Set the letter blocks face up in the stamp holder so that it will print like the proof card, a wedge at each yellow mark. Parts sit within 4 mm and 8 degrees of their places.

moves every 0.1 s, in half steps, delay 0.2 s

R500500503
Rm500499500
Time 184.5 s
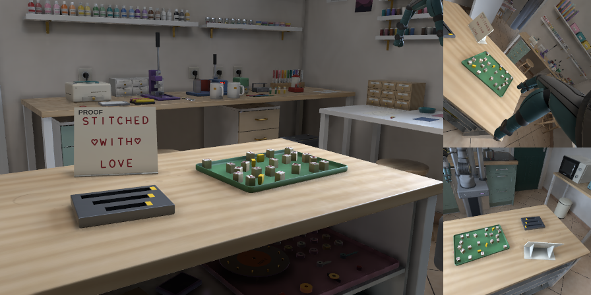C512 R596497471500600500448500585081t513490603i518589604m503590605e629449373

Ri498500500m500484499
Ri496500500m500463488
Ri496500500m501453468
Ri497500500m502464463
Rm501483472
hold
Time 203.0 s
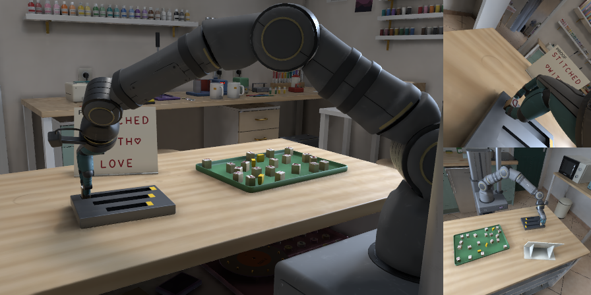C512 R434569453493600503459494591007t513526604i514553605m506538553e522497408

hold
hold
hold
R501500501t501509497i500492497
Rt500503499i500497499
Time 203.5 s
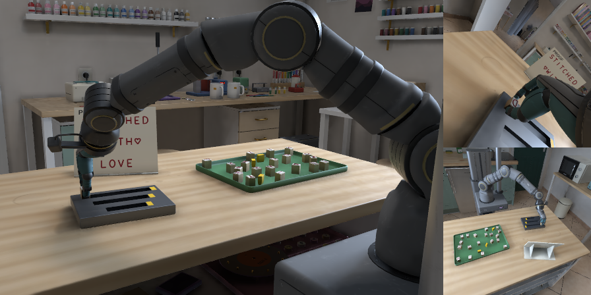C512 R434569453491599507459489591007t513526604i514553605m506538553e522497405

R501502501t500499500i500501500
R501500501t500499500i501501500
R501490501t500498500i501502500
R503476500t500498500i500502500
R508456506t500497500i500503500
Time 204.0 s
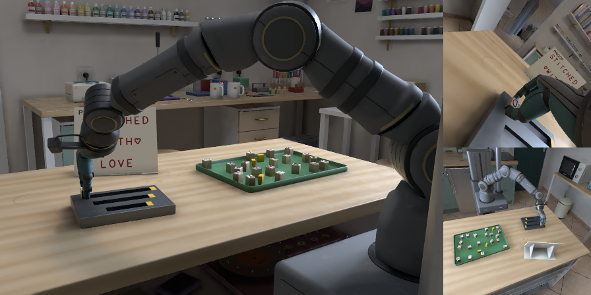C512 R434569453491599507459490591010t513524604i514555605m506538553e522497405

R518442516500502500500t500496500i500502500m500499502
R545448540499504499500t500497500i500502500m500500505
R573460562499506499500i499501500m500500505
R599474582497508497500i499501500m499500505
R612480592497510497500m499500504
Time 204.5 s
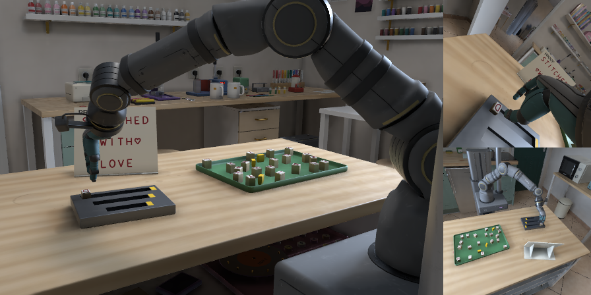C512 R438560457491599507460490591015t513520604i514558605m506537556e525492406

R617484598497510497500m500499504
R619484599497510497500
R620486598497510497500
R621488594497512497500
R624492591497512497500
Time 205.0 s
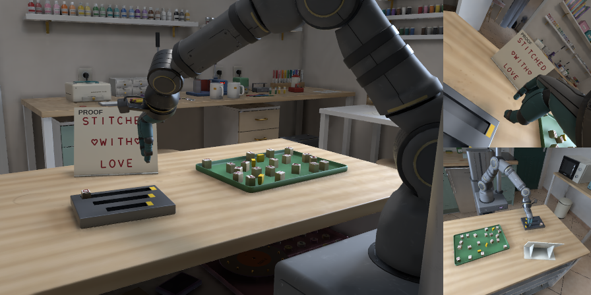C512 R462556477493600506466492594016t513519604i513559605m506536562e538483411

R626494587499510499500
R629498584499510499500
R631500581497510497500
R633504577497512497500
R634506575497512497500
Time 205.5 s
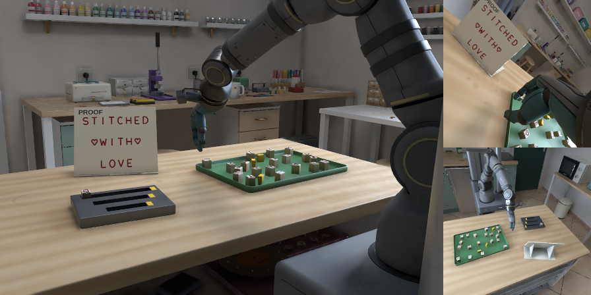C512 R489555495495600505474494596016t513519604i513559605m506536562e549478415

R636510571497512497500
R636510568497510497500
R637512567497510497500
R637514564497510497500
R638518563497512497500
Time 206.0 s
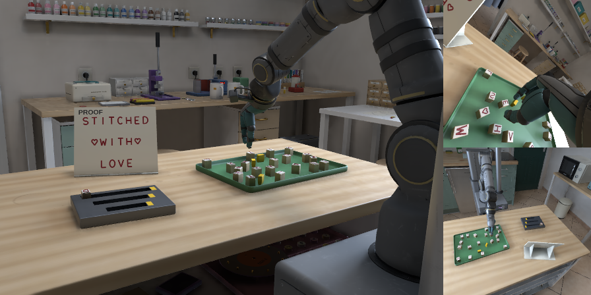C512 R519557511497600503482497598016t513519604i513559605m506536562e557477420

R640518561497512497500
R638520560497512497500
R636520557499510499500
R619518548499508499500
R596514537499508499500
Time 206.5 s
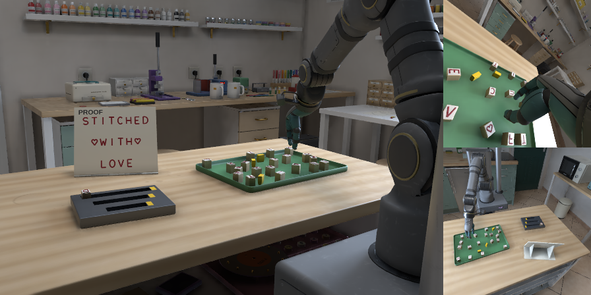C512 R549561524499600500490499599016t513519604i513559605m506536562e566479428

R564510524
R541506516
R523504509
R513502504500502500500
R506500503
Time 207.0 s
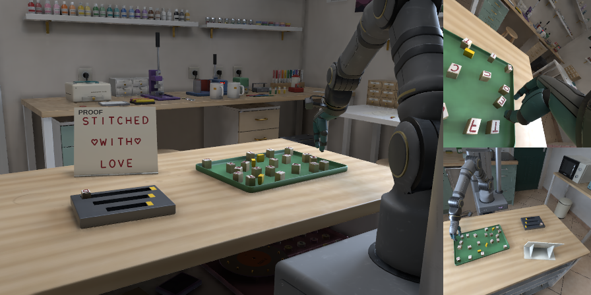C512 R566563531499600500494500600016t513519604i513559605m506536562e573482434

hold
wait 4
R497500500
hold
hold
R500500500
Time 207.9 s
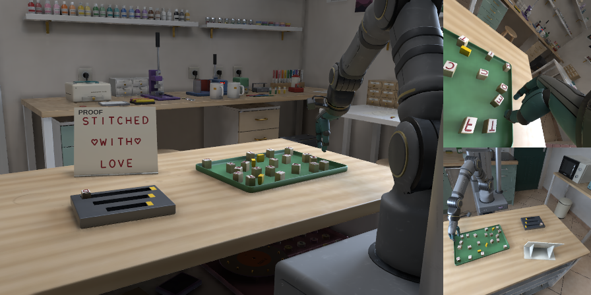C512 R567564531499600500495500600016t513519604i513559605m506536562e573482435

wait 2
R492504503
R482510504
R475520506
R475528506
R483530506
R489528503
